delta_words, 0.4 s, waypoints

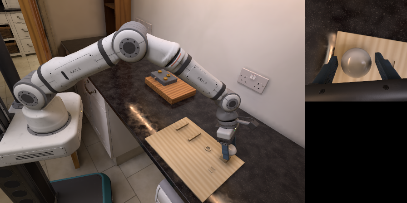R 343 560 450, 28 94 -22, -62 0 -79, 70. Base. Camera 631, 4 60 80, 100 -7 0

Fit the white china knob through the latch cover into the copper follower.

R down 1 tipaway 0 close 34 B500500500
